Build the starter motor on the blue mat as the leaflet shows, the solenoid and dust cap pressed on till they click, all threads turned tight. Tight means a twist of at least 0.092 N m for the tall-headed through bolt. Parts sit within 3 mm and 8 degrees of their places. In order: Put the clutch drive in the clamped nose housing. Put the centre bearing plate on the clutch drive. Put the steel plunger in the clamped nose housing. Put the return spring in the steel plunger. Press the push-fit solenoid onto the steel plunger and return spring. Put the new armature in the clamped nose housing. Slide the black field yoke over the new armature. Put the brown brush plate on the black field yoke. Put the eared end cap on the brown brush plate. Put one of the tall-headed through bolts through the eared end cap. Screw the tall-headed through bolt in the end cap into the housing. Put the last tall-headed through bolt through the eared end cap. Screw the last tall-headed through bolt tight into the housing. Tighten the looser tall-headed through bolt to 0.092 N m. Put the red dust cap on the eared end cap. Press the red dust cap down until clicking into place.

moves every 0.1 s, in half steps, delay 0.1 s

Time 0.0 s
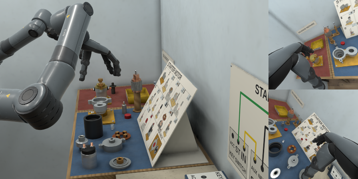C517 R465575543500600500586500552096t517487622i529606624m506607625r482607621e439570452 L425585644500600501414500448096t517513622i529394623m506393625r482393621e328581656

hold
B501500496
B503500486
B506500472
R503502497 L505500497 B509500458
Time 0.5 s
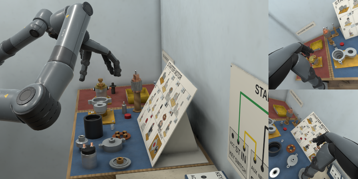C517 R467575538500600500588500548096t517487622i529606624m506607625r482607621e437570448 L430585641501600500412501452096t517513622i529394623m506393625r482393621e334581657

B512499447
B514499438
B515499433
R500498498 L500500498 B516499429
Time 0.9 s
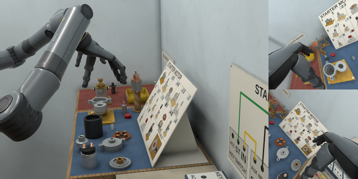C517 R473575515500600500595500532096t517487622i529606624m506607625r482607621e426570432 L455585623500600500405500469096t517513622i529394623m506393625r482393621e363581656

R498498498 B517499426
B517499426
B515499430
B514499435
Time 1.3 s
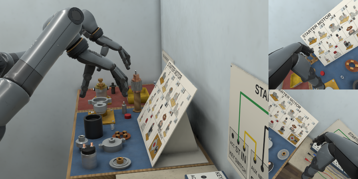C517 R473575487500600500600500510096t517487622i529606624m506607625r482607621e410570416 L481585595500600500400500490096t517513622i529394623m506393625r482393621e398581648

B513499443
B511499454
R501500502 L499500503 B508499467
B505500480
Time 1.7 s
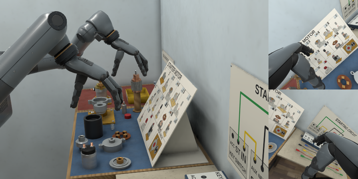C517 R470575468500600500600500495096t517487622i529606623m506607625r482607621e397570408 L494585574500600501400500505096t517513622i529394623m506393625r482393621e420581639

R500498504 L498498505
R498498505 L496498506
L498500505
hold
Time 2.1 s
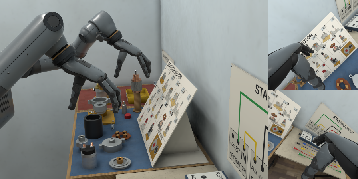C517 R470575467500600500600500494096t517487622i529606624m506607625r482607621e396570407 L494585573501600500400501507096t517513622i529394623m506393625r482393621e421581638

R502500499
hold
hold
hold
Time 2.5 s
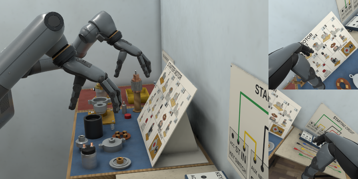C517 R470575467500600500600500494096t517487622i529606623m506607625r482607621e396570407 L494585573500600500400500506096t517513622i529394623m506393625r482393621e421581639

hold
R500490500e500490500 L500490500e500490500
R500474500e500472500 L500472500e500472500
R500460500e500460500 L500460500e500460500
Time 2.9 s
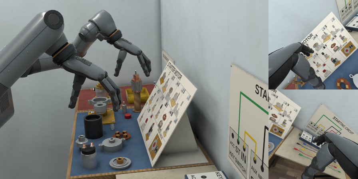C517 R470572467500600500600500494096t517487622i529606624m506607625r482607621e396567407 L494582573500600500400500506096t517513622i529394623m506393625r482393621e421578638

R498458501e500458500 L498458501e500458500
R498466501e500464500 L498466501e500464500
R500480500e500478500 L500480500e500478500
hold
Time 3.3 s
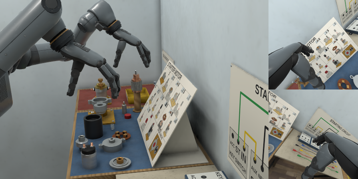C517 R470565467500600500600500494096t517487622i529606624m506607625r482607621e396559407 L494575573501600500400501507096t517513622i529394623m506393625r482393621e421570639

hold
hold
hold
hold
E509500
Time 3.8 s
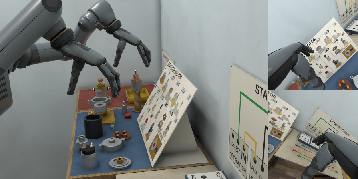C517 R470565467500600500600500494096t517487622i529606624m506607625r482607621e396559407 L494575573500600500400500507096t517513622i529394623m506393625r482393621e421571639

E532501
E565502
E598502
E623503
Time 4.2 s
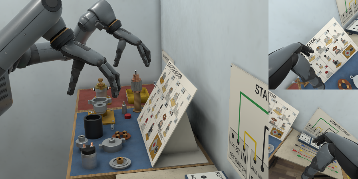C517 R470565467500600500600500494096t517487622i529606623m506607625r482607621e396559407 L494575573500600500400500507096t517513622i529394623m506393625r482393621e421571639

E636503
E636503
E621503
E594502
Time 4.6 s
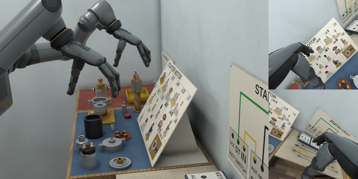C517 R470565467500600500600500494096t517487622i529606623m506607625r482607621e396559407 L494575573500600500400500507096t517513622i529394623m506393625r482393621e421571639

E558501
hold
hold
hold
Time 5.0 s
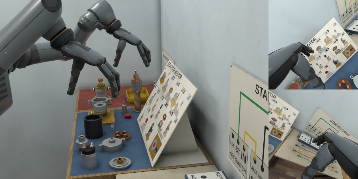C517 R470565467500600500600500494096t517487622i529606624m506607625r482607621e396559407 L494575573500600500400500507096t517513622i529394623m506393625r482393621e421571639

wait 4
Lr500501500
Lr502518501
Lr504547491
Lr505563462
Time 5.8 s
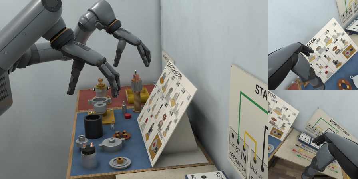C517 R470565467500600500600500494096t517487622i529606624m506607625r482607621e396559407 L494575573500600500400500507096t517513622i529394623m506393625r485427618e421571639

Lr503546446
Lr501520457
hold
Lr500500495
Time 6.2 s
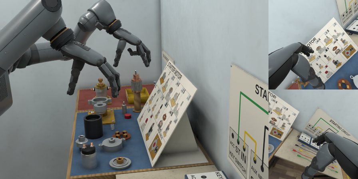C517 R470565467500600500600500494096t517487622i529606624m506607625r482607621e396559407 L494575573500600500400500507096t517513622i529394623m506393625r487460569e421571639

L498500499500502500500t500498501i500502501m500502500r500500498
L489500494500510500500t500493502i499507501m500508500
L480502490500522500500t500489502i499511501m500512500
L466520485500536500500t500490501i499512500m500512500
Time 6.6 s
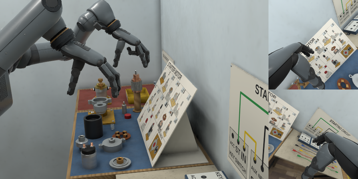C517 R470565467500600500600500494096t517487622i529606623m506607625r482607621e396559407 L491576572501600501402500519085t517505624i528404625m506402625r487460567e420571640

L457542478500548500500t500488500i499511500m500512500
L451556476500554500500t500490500i499512500m500512500
L449558475500556500500t500490500i499512500m500512500
L450558473499558502500t500488500i499512500m500512500
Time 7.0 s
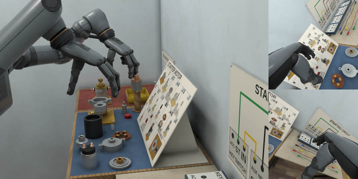C517 R470565467500600500600500494096t517487622i529606623m506607625r482607621e396559407 L482586567501600501415500552061t517494624i527416625m506415625r487460567e412577644

L450558473499558502500t500489500i499512500m500512500
L450556473499556502500t500490500i500505500m500505500
L449556475500556500500t500492500i500504500m500505500
L449558475500556500500t500492499i500506499m500505499r500500499
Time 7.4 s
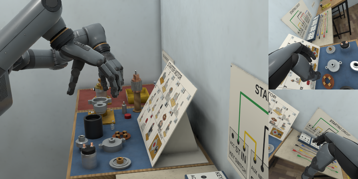C517 R470565467500600500600500494096t517487622i529606623m506607625r482607621e396559407 L470599561501600500445500584039t517481624i526426625m506425625r487460567e406584646

L450558473499556502500t500501500i500502500m500502500r500499500
L450558473499556502500t500498500i500502500m500502500
L450558473500556500500t500501500i500498500m500499500
L450556473500558500500t500499500i500499500
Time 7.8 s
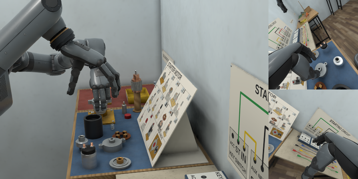C517 R470565467500600500600500494096t517487622i529606623m506607625r482607621e396559407 L458614554500600500491500600033t517479624i526429624m506428624r487459567e405591644

L450556473500556500500r500501500
L452554474500554500500
L455550477500550500500
L464540481500540500500
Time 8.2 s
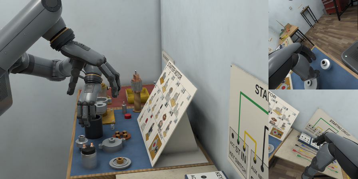C517 R470565467500600500600500494096t517487622i529606623m506607625r482607621e396559407 L448625548500600500530500595034t517479624i526428625m506428624r487460567e407597640

L475528486500528500500
L488514493500514500500
L496504499
hold
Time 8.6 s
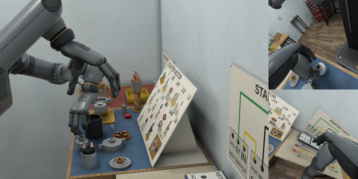C517 R470565467500600500600500494096t517487622i529606624m506607625r482607621e396559407 L445628547500600500539500592034t517479624i526428625m506428624r487460567e408599639

hold
L500516500
L500530500
L500532500
L500526500
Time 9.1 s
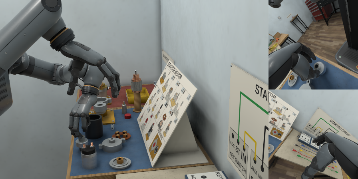C517 R470565467500600500600500494096t517487622i529606623m506607625r482607621e396559407 L445632547500600500539500592034t517479624i526428625m506428624r487460567e407600639

L500516500
hold
hold
hold
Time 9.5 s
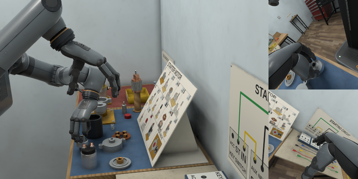C517 R470565467500600500600500494096t517487622i529606623m506607625r482607621e396559407 L445635547500600500539500592034t517479624i526428625m506428624r487460567e406601638

Lt500495500i500504500m500504500
hold
Lt500495500i500505500m500504500
Lt500495500i500505500m500504500
Li500505500m500504500
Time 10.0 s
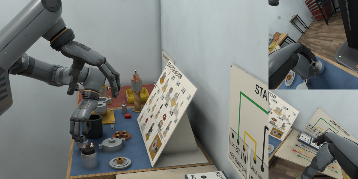C517 R470565467500600500600500494096t517487622i529606623m506607625r482607621e396559407 L445635547500600500539500592022t517472624i525434625m506433624r487460567e406601638

Lt500496500i500505500m500504500
Lt500496500i500500499m500504500
Lt499500500i500499500m500504501
Lm500502501
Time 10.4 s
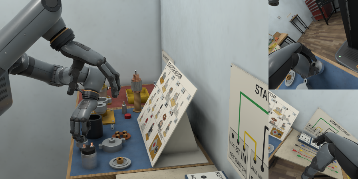C517 R470565467500600500600500494096t517487622i529606623m506607625r482607621e396559407 L445635547500600500539500592018t517470624i525435624m506436625r487460567e406601639

Lt500493498i500505499m500502499r500500499
Lt501486496i499508498m500504497r500500497
Lt502488496
Lt502487496m500505497r500500497
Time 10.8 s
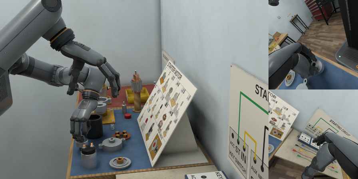C517 R470565467500600500600500494096t517487622i529606624m506607625r482607621e396559407 L445635547500600500539500592016t516469623i525436624m506437624r487460564e406601639

Lm500505498r500500497
Li499507498r500500497
Lr500500497
Lt502487496i499508498r500500497
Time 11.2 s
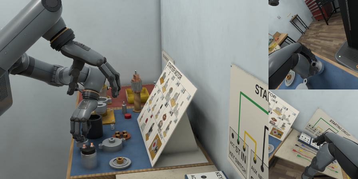C517 R470565467500600500600500494096t517487622i529606624m506607625r482607621e396559407 L445635547500600500539500592015t517468623i525436624m506437624r487460561e406601639

L500488500t502486496m500506498
L499464502r500499498
L500438507t502485495i499509497m500507497r500499498
L501416518500498500500t502483495i499510497
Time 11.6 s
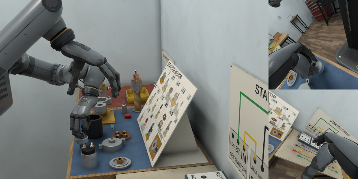C517 R470565467500600500600500494096t517487622i529606623m506607625r482607621e396559407 L445625548500600500538500592015t517468623i525436625m506437624r487459558e408598639

L504412535500492500500r500499499
L505422556500488500500m500507497
L507440575502484501500r500499499
L510460587499480502500
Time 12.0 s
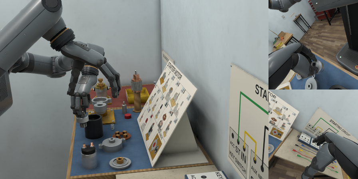C517 R470565467500600500600500494096t517487622i529606624m506607625r482607621e396559407 L446611559501600500530500595015t517468623i525436625m506437624r487458557e403590646

L511476596499480502500
L512486598502480501500
L512492598502478501500
L512494598500478500500
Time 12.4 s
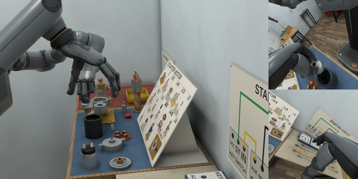C517 R470565467500600500600500494096t517487622i529606624m506607625r482607621e396559407 L449607581500600499515500599015t517468623i525436625m506437624r487458556e387585653

L510496600500478500500
L510496600502478501500
L510494600502478501500
L512494601502478501500
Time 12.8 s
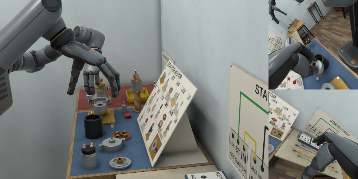C517 R470565467500600500600500494096t517487622i529606624m506607625r482607621e396559407 L451606602501600499498501600015t517468623i525436625m506437624r487458556e376587654

L512496601502478501500
L512496601502478501500
L510510590502480501500
L508536573500484500500
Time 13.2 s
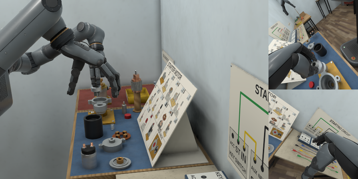C517 R470565467500600500600500494096t517487622i529606624m506607625r482607621e396559407 L454606623500600500482500598015t517468623i525436625m506437624r487458556e371589654

L505550551500490500500
L503546522e487508498
L501530506502498501500
L500510500
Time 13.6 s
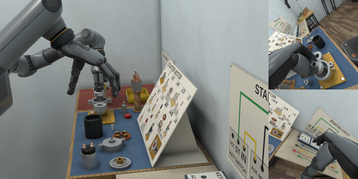C517 R470565467500600500600500494096t517487622i529606624m506607625r482607621e396559407 L455616631500600499478501597015t517468623i525436625m506437624r487458556e368591653

hold
hold
hold
L501506498499500502500
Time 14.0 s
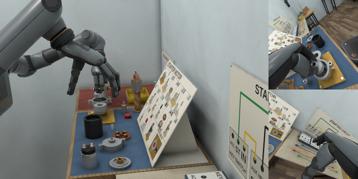C517 R470565467500600500600500494096t517487622i529606623m506607625r482607621e396559407 L455616630500600500477500597015t517468623i525436625m506437624r487458556e368591653

L504514498498500506500t503484495r500499500
L503514500
L501514498
L498516499
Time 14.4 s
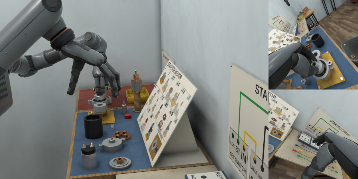C517 R470565467500600500600500494096t517487622i529606624m506607625r482607621e396559407 L455620630497600499477501597015t517468623i525436625m506437624r486457556e369592653

L498520499
L500522500
L500524500
L500522500
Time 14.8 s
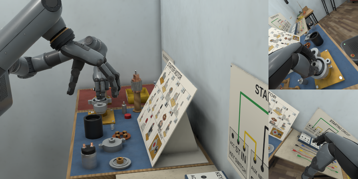C517 R470565467500600500600500494096t517487622i529606623m506607625r482607621e396559407 L455625630497600499477501597015t517468623i525436625m506437624r486457556e368594652

L498520499
L498510499
hold
L500500500
